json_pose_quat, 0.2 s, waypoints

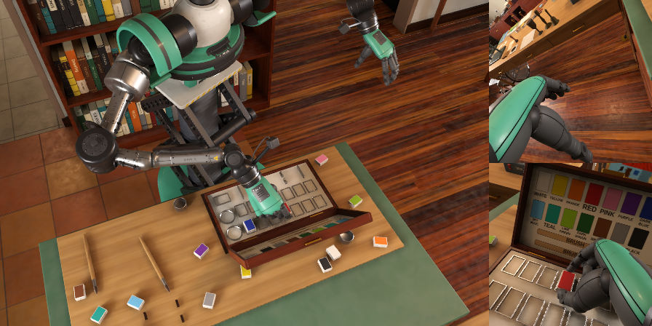R 542 -185 50, 19 44 -88, 92 -40 0, 18, tips 15 23 124, 16 66 125, 6 45 63, -10 43 56, -22 42 51. L 448 342 149, 1 0 -100, -100 -1 -1, 96, tips 15 12 123, 21 -106 124, 4 -106 125, -13 -107 122, -28 -104 102. Base. Camera 903 -722 1075, -42 44 -79, 72 69 0
{"right": {"position": [0.542, -0.185, 0.050], "rotation": [0.137, -0.810, -0.531, -0.207], "gripper": 0.018, "thumb": [0.015, 0.023, 0.124], "index": [0.016, 0.066, 0.125], "middle": [0.006, 0.045, 0.063], "ring": [-0.010, 0.043, 0.056], "little": [-0.022, 0.042, 0.051]}, "left": {"position": [0.448, 0.342, 0.149], "rotation": [0.004, -0.709, 0.705, -0.001], "gripper": 0.096, "thumb": [0.015, 0.012, 0.123], "index": [0.021, -0.106, 0.124], "middle": [0.004, -0.106, 0.125], "ring": [-0.013, -0.107, 0.122], "little": [-0.028, -0.104, 0.102]}, "base": [0.000, 0.000, 0.000]}

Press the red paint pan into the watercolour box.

{"right": {"rotation": [0.137, -0.811, -0.530, -0.207], "gripper": 0.003, "thumb": [0.016, 0.038, 0.121], "index": [0.017, 0.053, 0.121], "ring": [-0.011, 0.043, 0.056], "little": [-0.022, 0.042, 0.050]}, "left": {"position": [0.449, 0.342, 0.149]}}
